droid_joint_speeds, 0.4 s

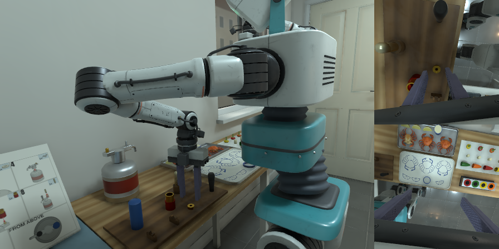R joints 166 62 -129 100 -53 115 -146, 330 -370 482, 0 0 -100, 0 -100 0, 128. L joints 88 45 -119 133 -112 69 17, 287 170 62, 0 0 -100, -97 -26 0, 45. Torso joints 405. Base. Camera -166 671 441, 65 -73 -20, -75 -66 -6

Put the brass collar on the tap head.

[0.00, -0.01, 0.00, -0.01, 0.00, 0.01, 0.00, 0.00, -0.11, -0.06, -0.10, -0.11, -0.16, -0.11, 0.03, 0.64, -0.004, 0.000, 0.000, 0.000]
